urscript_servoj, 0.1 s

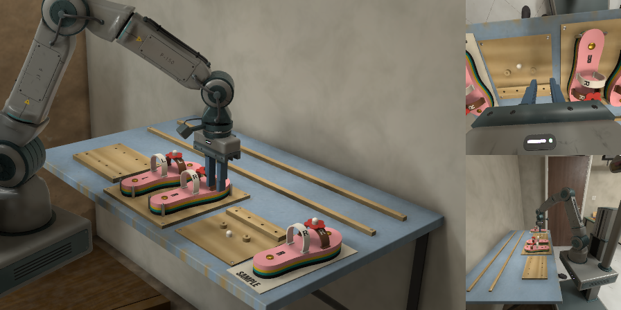R joints 63 19 8 105 -3 56 -43, 315 -392 104, 0 1 -100, 21 98 1, 26. Torso joints 393. Base. Camera -775 -1236 719, 75 55 -37, 60 -80 3
servoj([1.1051, 0.3260, 0.1333, 1.8398, -0.0463, 0.9829, -0.7430])
rq_move(195)
set_torso([0.393])
set_base([0.000, 0.000, 0.0000])

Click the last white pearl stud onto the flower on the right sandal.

servoj([1.1592, 0.4118, 0.1054, 1.7787, -0.0508, 0.9537, -0.8226])
